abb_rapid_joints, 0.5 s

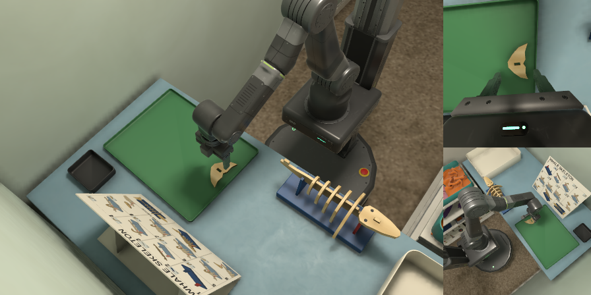R joints 7 34 87 0 59 -6, 530 -121 91, 0 1 -100, 1 100 1, 71. Torso joints 355. Base. Camera 951 363 1185, -36 -39 -85, -65 75 -7
MoveAbsJ [6.8,33.6,87.0,0.3,59.5,-6.1], vmax, fine, tool0;
g_MoveTo 70.6;
Set_torso [355.0];
Set_base [0.0,0.0,0.0];

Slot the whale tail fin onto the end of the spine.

MoveAbsJ [7.1,35.3,88.0,0.2,56.6,-6.0], vmax, fine, tool0;
Set_base [-0.1,0.0,0.0];
